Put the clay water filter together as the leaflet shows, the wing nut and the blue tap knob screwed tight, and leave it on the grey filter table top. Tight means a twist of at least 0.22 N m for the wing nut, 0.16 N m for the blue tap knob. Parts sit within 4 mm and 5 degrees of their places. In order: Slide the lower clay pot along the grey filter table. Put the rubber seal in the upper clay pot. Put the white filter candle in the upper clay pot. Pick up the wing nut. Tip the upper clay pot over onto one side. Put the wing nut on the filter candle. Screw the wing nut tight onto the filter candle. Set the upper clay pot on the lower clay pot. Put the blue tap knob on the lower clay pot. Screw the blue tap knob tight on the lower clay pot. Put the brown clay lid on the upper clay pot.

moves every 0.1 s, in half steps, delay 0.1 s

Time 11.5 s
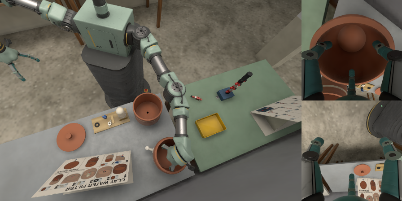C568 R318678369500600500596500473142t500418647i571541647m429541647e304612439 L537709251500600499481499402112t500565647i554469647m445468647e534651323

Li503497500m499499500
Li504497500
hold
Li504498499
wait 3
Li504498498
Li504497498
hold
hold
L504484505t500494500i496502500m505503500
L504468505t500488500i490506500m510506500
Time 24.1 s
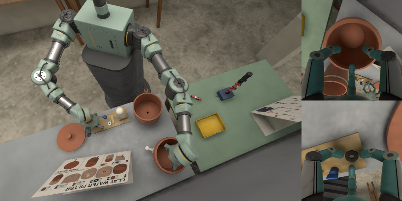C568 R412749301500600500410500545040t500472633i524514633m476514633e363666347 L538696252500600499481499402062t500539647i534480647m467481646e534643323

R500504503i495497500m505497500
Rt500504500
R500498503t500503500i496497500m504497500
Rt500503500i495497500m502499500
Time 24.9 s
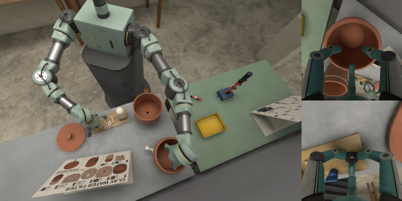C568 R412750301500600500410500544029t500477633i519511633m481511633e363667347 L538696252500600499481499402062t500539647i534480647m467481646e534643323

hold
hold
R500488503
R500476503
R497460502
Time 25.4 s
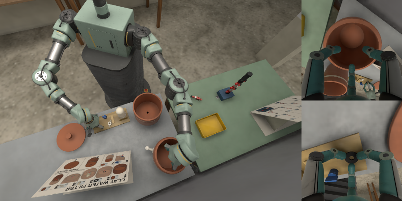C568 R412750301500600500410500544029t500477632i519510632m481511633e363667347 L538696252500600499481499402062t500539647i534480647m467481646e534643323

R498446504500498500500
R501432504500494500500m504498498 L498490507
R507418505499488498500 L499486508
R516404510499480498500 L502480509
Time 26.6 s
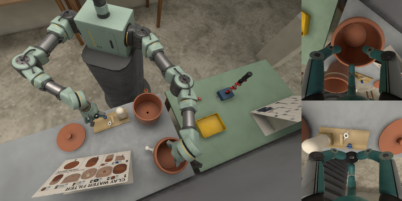C568 R425706307505600498400506506029t500477632i519510633m481511633e363637346 L540691256500600499482499402062t500539647i534480647m467481646e541642327

R530442519496466495500t500503498 L504496528
R517468512 L501496517
L497496510
R501494504500498500500
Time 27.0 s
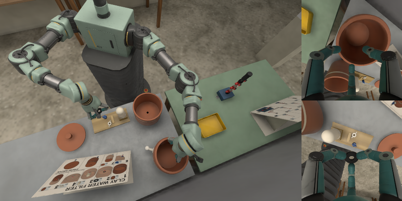C568 R432695310508600497402508484029t500477632i519510633m481511633e365631346 L542691260500600499483499402062t500539647i534480647m467481646e546642331

hold
hold
hold
B500501504
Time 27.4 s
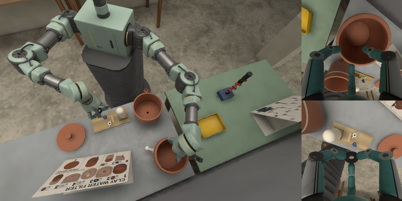C568 R432695310508600497402508483029t500477632i519510633m481511633e365631346 L541691260500600499483499402062t500539647i534480647m467481646e547642331

B500504515
B499508532
B499513549
B498516562
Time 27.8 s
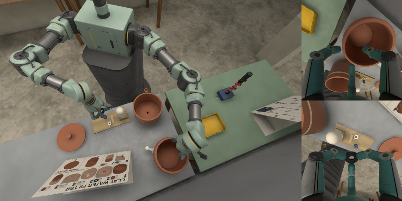C568 R437695310509600498403508479029t500477632i519510633m481511633e371631343 L549691264501600499487499401062t500539647i534480647m466481646e552642335

B498519570
B497519573
B498519572
B498517566
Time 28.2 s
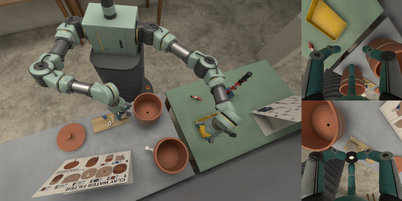C568 R468695310508600499408507461029t500477632i519510633m481511633e395631330 L586692286500600499506499400062t500539647i534480647m467481646e575642357

B498514556
B498511542
B499506525
hold
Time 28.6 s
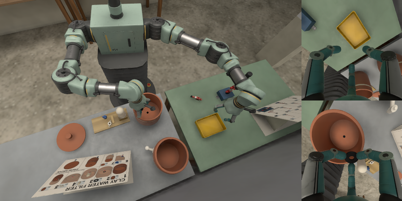C568 R493695315508600501416507447029t500477632i519510633m481511633e417631323 L613691311500600499522499402062t500539647i534480647m467481646e590642378

hold
hold
R498498501
hold
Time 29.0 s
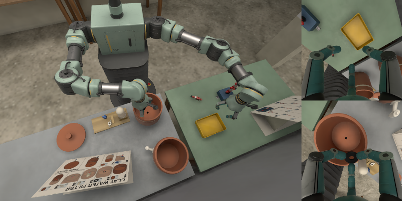C568 R494695316509600501417508445029t500477632i519510633m481511633e419631322 L614691313501600499523499403062t500539647i534480647m466481646e592642381

hold
hold
hold
hold
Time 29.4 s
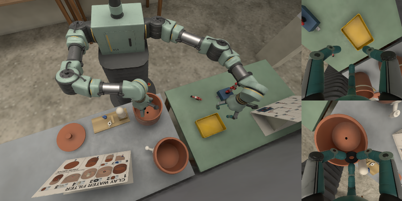C568 R495695316508600501417507445029t500477632i519510633m481511633e419631322 L615691314500600499523499403062t500539647i534480647m467481646e592642381

R504484512500486497500 L493496513
R514472525499470496500 L491498527
R526472540495442491500 L482502552500498500500
R530488548493422488500 L473504569500496500500
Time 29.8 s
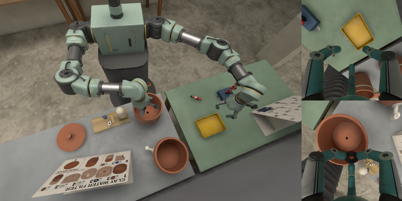C568 R496693317510600502420509440029t500477632i519510633m481511633e420630323 L614691315501600499523499403062t500539647i534480647m467481646e593643383

R526532543490416487500 L470504572
R517572532490426487500 L471502561
R509604518493450491500 L478500537500498500500
R503608508498474494500 L486500518
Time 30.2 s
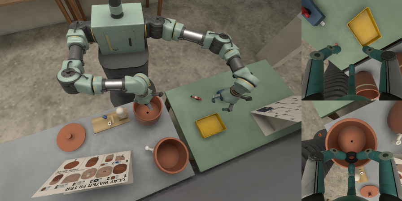C568 R501696324515599502455509411029t500477632i519510633m481511633e421632322 L611692326501600499525499403062t500539647i534480647m466481646e599645395

R500590503
R500566503
R498536504 L498496504
R498516504
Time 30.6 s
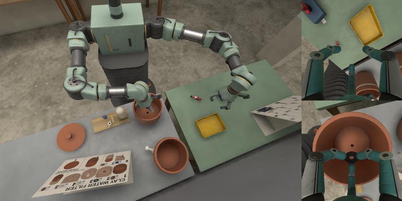C568 R501713324517598503466509407029t500477632i519510633m481511633e422643321 L609693328501600499525499403062t500539647i534480647m466481646e599645398

R497502502
hold
hold
Rt500502499i495498497
hold
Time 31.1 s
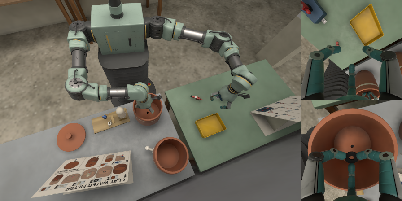C568 R501715325517598503465509407029t500477632i519510633m481511633e422644321 L609693328501600499526499403062t500539647i534480647m466481646e599645398

hold
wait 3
L496496501
hold
hold
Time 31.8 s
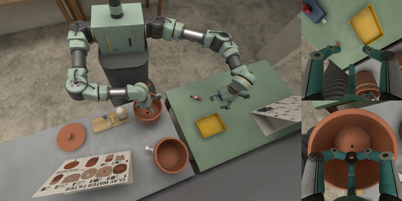C568 R502715325517598503465509407029t500476632i519510633m481510633e422644321 L609693328501600499525499403062t500539647i534480647m466481646e599645398

R498516501
R498538501
R499568498
R499586498 L498496501
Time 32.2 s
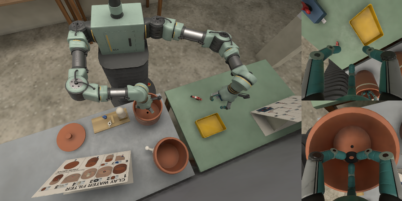C568 R502717325517598503465509407029t500476632i519510633m481510633e422646321 L609693328501600499525499403062t500539647i534480647m466481646e599645398

R497596500
R498594501497500500500
R498578501
R497558502
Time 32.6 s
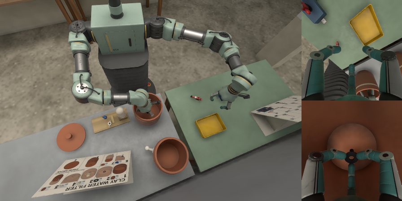C568 R502733324517598503465509407029t500476632i519510633m481510633e423656322 L609693328501600499525499403062t500539647i534480647m466481646e599645397

R498538501e502538506
R497528502
R498516501
Rt500502499i497498498m504498497
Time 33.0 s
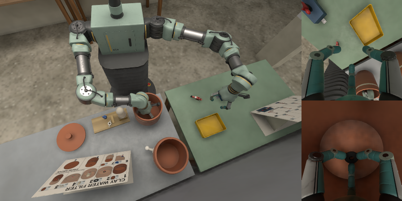C568 R502742324517599502465508407029t500476632i519510633m481510633e424663322 L609693328501600499525499403062t500539647i534480647m466481646e599645397

R498500501t500501500i499499499m502499499
Rt500499500i501500500m499500500
Rt500498500i502501500m498501500
Rt500496500i503502500m496502500
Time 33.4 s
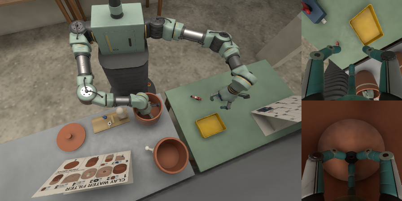C568 R502743324517599502465508407029t500476633i519510633m481510633e424664323 L609693328501600499525499403062t500539647i534480647m466481646e599645397

Rt500494500i507505500m493504500
Rm495504500
Ri504503500
hold
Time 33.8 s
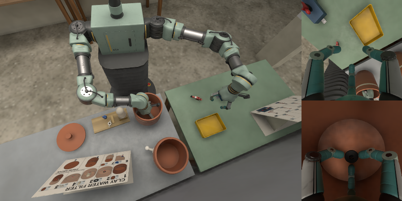C568 R502743324517599502465508407041t500471633i524514633m475513633e424664323 L609693328501600499525499403062t500539647i534480647m466481646e599645397

hold
R497482502
R497464502t500497502i505503504m495503504
R498440501t500494508i512507513m488507513
R497422502t500483514i512507512m488507512
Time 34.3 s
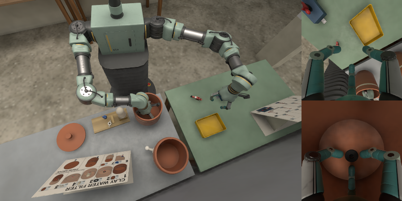C568 R502741324517599502465508407045t500469633i527515633m474515633e424662322 L609693328501600499525499403062t500539647i534480647m466481646e599645397

R498402501i511507509m489507509
R497386502
R498374501
R497370502
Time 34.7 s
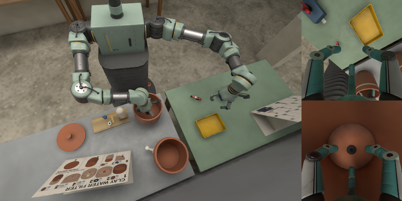C568 R502726324517598502465508407077t500453647i540523646m460524646e423652321 L609693328501600499525499403062t500539647i534480647m466481646e599645397

R497374502
R498382504
R498404504
R500430503
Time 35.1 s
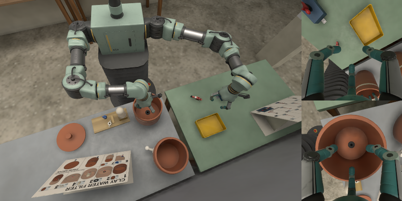C568 R502706324517599502465508407079t500452647i541524646m459524646e421638322 L609693328501600499525499403062t500539647i534480647m466481646e599645397

R498460501
hold
hold
L497496502
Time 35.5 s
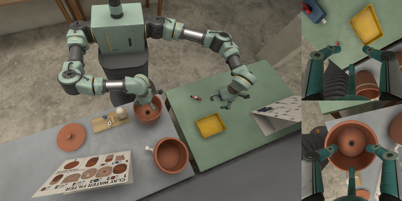C568 R502697324517599502465508407079t500452647i541524646m459524646e421632322 L609693328501600499525499403062t500539647i534480647m466481646e599645397

R497498502
hold
Rt500498501i502501501m498501501
Rt500490502i509505502m491505502
Rt500479502i519511502m481511502
Rt500474500i525514500m475514500
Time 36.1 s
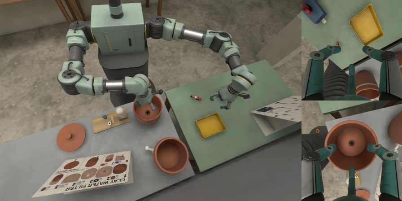C568 R502697324517599502465508407091t500446648i546527648m454527648e421632322 L609693328501600499525499403062t500539647i534480647m466481646e599645398

Rt500478498i522512498m478512498
Rt500486498
Rt500491498
hold
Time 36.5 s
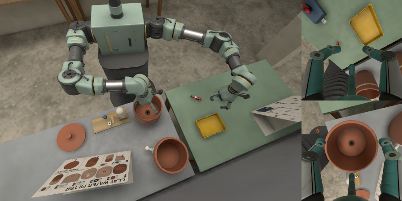C568 R502697324517599502465508407142t500420647i570540647m430540647e421632322 L609693328501600499525499403062t500539647i534480647m466481646e599645398

Rt500499500
hold
R493488501t500511500i493496500m507496500 L493488501500506500500t500501500i501500500m499499500
R486470501t500512500i490494500m510494500 L486472501500518500500
R469444499501502502500t500511500i490495500m510495500 L459456496500538500500
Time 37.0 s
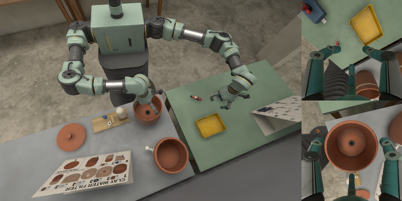C568 R502697324517599502465508407142t500420647i570540647m430540647e421632322 L609692328501600499525499403062t500539647i534480647m466481646e599645397

R449422497501506502500t500508499i491495499m509495499 L425446492500558500500
R432412497501508504500t500506500i491495500m509495500 L392448488502574499500
R421412496501508504500t500505500i491495500m509494500 L370456487502580499500
R416420497501506504500t500506500i490494500m510494500 L361468485502580499500
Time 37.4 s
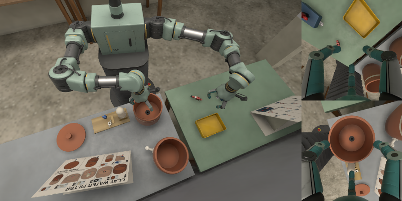C568 R495686323516599502463508408115t500433647i557533647m444533647e415624323 L600685326501600499497499400063t500540647i534480647m466480646e599641396

R416428497501506504500t500507500i490494500m510494500 L356478485501578502500
R418436499501506504500t500508500i490494500m510495500 L358486487501576502500
R420440499501508504500t500508500i490494500m510494500 L356490488501576502500
R420444499500508503500t500508500i490494500m510494500e436476515 L356494488500574500500
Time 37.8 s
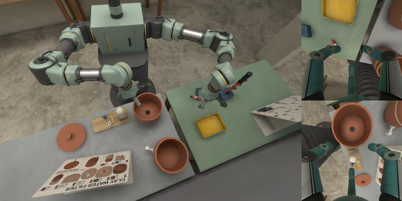C568 R481673322514599502459507409093t500441647i545526647m455526647e403616326 L576681324501600500452500412063t500540647i534480647m466480646e596638390

R420448499500508503500t500508500i490494500m510494500 L355498490500574500500
R419452500500506503500t500508500i489494500m511494500 L355502490501572502500
R419454500501506504500t500510500i489494500m511494500 L355506490501572502500
R420458502501506504500t500512500i495497500m505497500 L356508491501572502500
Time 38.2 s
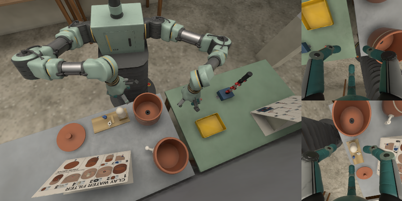C568 R468665322512599501455507411069t500451647i534519647m466519647e391611329 L552681321501600499420501441063t500540647i534480647m466480646e590637379

R423460502501508504500t500512500i496498500m504497500 L357510493500572500500
R421464503501508504500t500513500 L355512494500572500500e428506414
R423464502t500502499i494497498m506497498 L355514494501572502500
R423466502500506503500t500503500i499499500m501500500 L357518495501572502500
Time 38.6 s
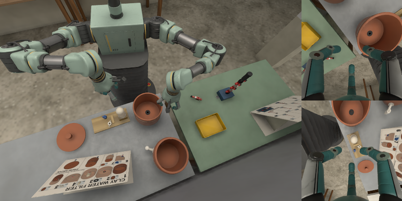C568 R455658322510599501451506413049t500465647i527516647m473515647e380607333 L528683320501600500402501479063t500540647i534480647m466480646e580636365

R424468504501506504500t500503500 L357520495501572502500
R425472505501508504500t500504500 L359524496500574500500
R425474505501508504500 L359526499500574500500
R427476507500508503500 L362530499500574500500e394512436
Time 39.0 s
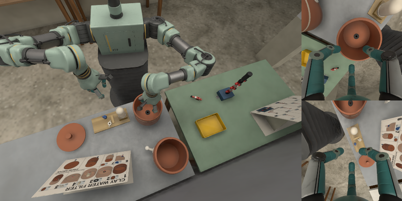C568 R442653322509600501448505415044t500469647i526515647m474515647e370605339 L504687318501600500402501521063t500540647i534480647m466480646e564636352

R428478506500508503500 L362534499500574503500e390520441
R429480507500506503500 L363540501500576503500e388522448
R431482506501506504500 L366546501501578502500e383522454
R435484508499508506500 L372552502500580500500e381524461
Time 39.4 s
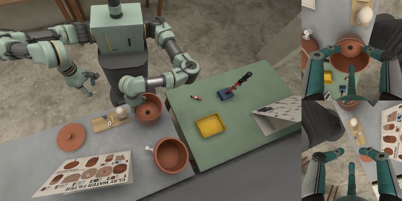C568 R429650323507600501444505417044t500470647i526515647m474515647e360604345 L480693318501600500421501561063t500540647i534480647m466480646e546638341

R441488508499508506500 L380562503500582500500
R452490507501508504500 L404564504500574503500
R469494506500506503500 L437560504500558503500
R485494504 L467544503500538503500
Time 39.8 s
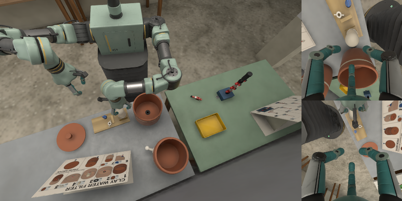C568 R418648324505600500440503420044t500470647i526515647m474515647e353605350 L459703318501600500457500590063t500540647i534480647m466480646e527642336

hold
L497506502498508501500
R502498503
hold
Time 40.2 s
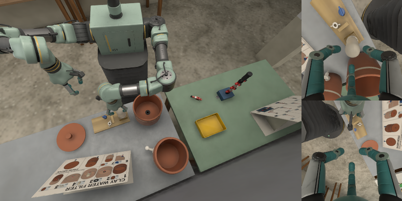C568 R416647324504600500439503421044t500470647i526515647m474515647e352605351 L455709318501600500473500596063t500540647i534480647m466480646e523645335

hold
L502498503
hold
hold
